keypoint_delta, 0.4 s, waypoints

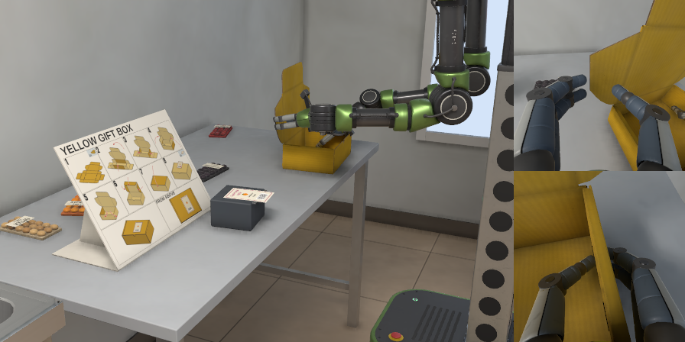R 230 607 2156, -61 69 39, 48 -7 87, 5, tips 0 -12 143, 12 9 146, -12 10 146. L 84 455 1885, -67 26 69, 72 0 70, 36, tips 0 27 145, 12 -26 146, -12 -26 147. Base. Camera 632, 0 31 95, 100 0 0

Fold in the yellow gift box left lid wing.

R501502500499498505495499497t500506498i500493497m500491497 L491503507495499497502499503t500500500i500500500m500501500 B500500500
